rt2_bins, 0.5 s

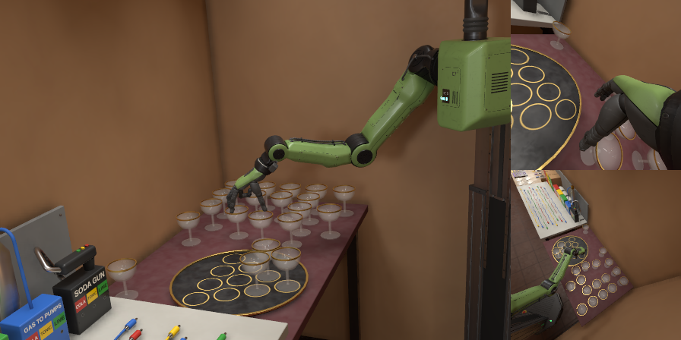R 636 -353 169, -2 -4 -100, 88 -47 0, 93, tips 15 -7 125, 24 101 126, 6 101 126, -10 40 66. Base. Camera 1142 1238 774, -31 -91 -28, -94 34 -8

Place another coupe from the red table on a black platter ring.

0 100 45 117 133 126 55 9 128 128 128 128 128 128 128 128 128 128 128 128 128 128 128
